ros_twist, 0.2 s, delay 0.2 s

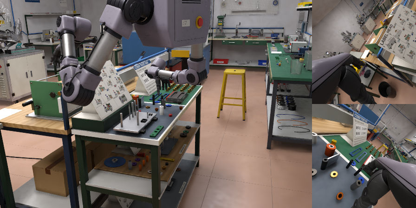R 462 -446 936, 2 -3 -100, 50 -86 4, 96, tips 15 -12 123, 26 105 124, 5 106 125, -16 106 122, -40 102 103. L 438 229 1195, 13 16 -98, -99 11 -12, 96, tips 15 12 123, 26 -105 124, 5 -106 125, -16 -106 122, -40 -102 103. Base. Camera -740 945 1424, 63 -71 -30, -75 -66 -2

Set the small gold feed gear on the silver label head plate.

right_twist: {linear: {x: 0.000, y: 0.000, z: 0.000}, angular: {x: 0.00, y: 0.00, z: 0.00}}
right_gripper: {position: 0.096}
right_thumb: {thumb_x: 0.000, thumb_y: 0.000, thumb_z: 0.000}
right_index: {index_x: 0.000, index_y: 0.000, index_z: 0.000}
right_middle: {middle_x: 0.000, middle_y: 0.000, middle_z: 0.000}
right_ring: {ring_x: 0.000, ring_y: 0.000, ring_z: 0.000}
right_little: {little_x: 0.000, little_y: 0.000, little_z: 0.000}
left_twist: {linear: {x: 0.000, y: 0.000, z: 0.000}, angular: {x: 0.00, y: 0.00, z: 0.00}}
left_gripper: {position: 0.096}
left_thumb: {thumb_x: 0.000, thumb_y: 0.000, thumb_z: 0.000}
left_index: {index_x: 0.000, index_y: 0.000, index_z: 0.000}
left_middle: {middle_x: 0.000, middle_y: 0.000, middle_z: 0.000}
left_ring: {ring_x: 0.000, ring_y: 0.000, ring_z: 0.000}
left_little: {little_x: 0.000, little_y: 0.000, little_z: 0.000}
cmd_vel: {linear: {x: 0.022, y: -0.137}, angular: {z: 0.33}}
